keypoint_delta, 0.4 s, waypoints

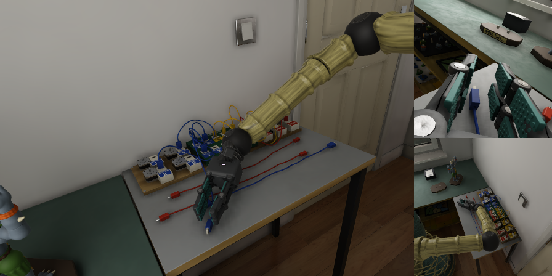R -44 406 425, -40 24 -89, -91 0 41, 28. Base. Camera 1174, -5 46 89, 99 11 0

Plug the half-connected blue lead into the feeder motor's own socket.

R494514508516500497521500487 B500500500
